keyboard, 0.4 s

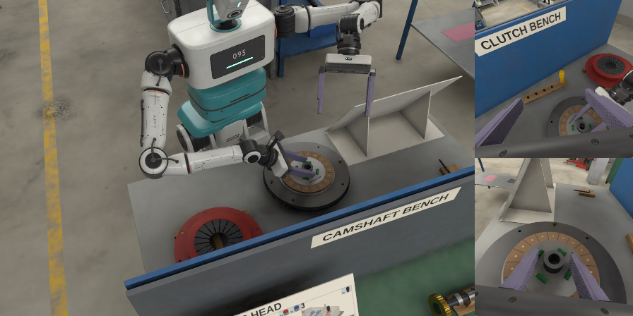R 189 1130 928, 77 60 22, 27 0 -96, 64. L 276 858 917, -11 67 -73, -99 0 15, 128. Base. Camera 1203, -4 75 66, 100 5 0

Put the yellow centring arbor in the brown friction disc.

R> a8 r11 s3
